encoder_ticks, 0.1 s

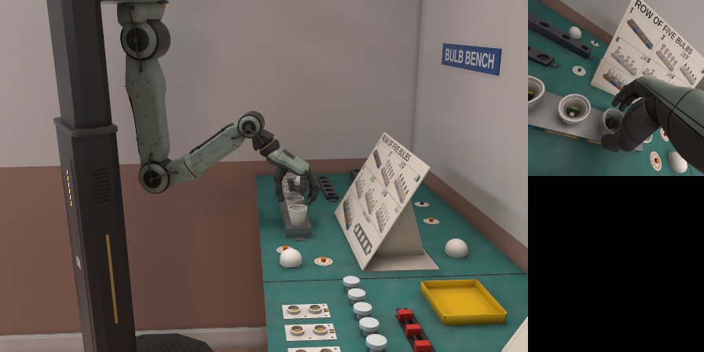R joints 43 -4 130 2 -88 2, 417 -272 84, 4 3 -100, 73 -68 1, 67, tips 19 13 149, 31 99 150, 8 99 150, -13 48 80. Torso joints 640. Base. Camera -460 -1529 593, 50 82 -28, 85 -53 -2
2535,1998,3523,2071,1048,2068,67,19,13,149,31,99,150,8,99,150,-13,48,80,640,0,0,2048

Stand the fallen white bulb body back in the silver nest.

2552,2009,3516,2117,1036,1963,68,20,13,149,31,100,150,8,100,150,-13,48,79,640,0,0,2048
